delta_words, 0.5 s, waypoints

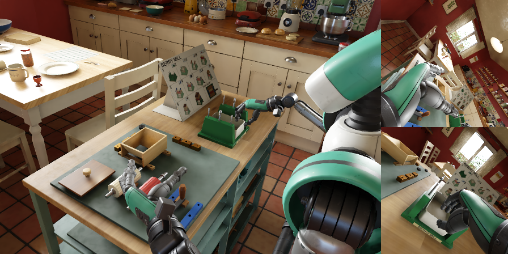R 258 641 1112, -35 92 17, -84 -39 38, 26, tips 15 26 125, 21 67 126, 4 67 125, -12 67 122, -27 69 109. L -53 417 499, 23 -8 97, 96 -12 -24, 96, tips 15 12 123, 21 -106 124, 4 -106 125, -13 -107 122, -28 -104 102. Base. Camera 738, 3 52 85, 100 -5 0

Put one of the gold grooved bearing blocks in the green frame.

R right 8 up 40 near 5 tipaway 0t500500500i500500499m500500500r500500500l500500500 L right 0 B500500500
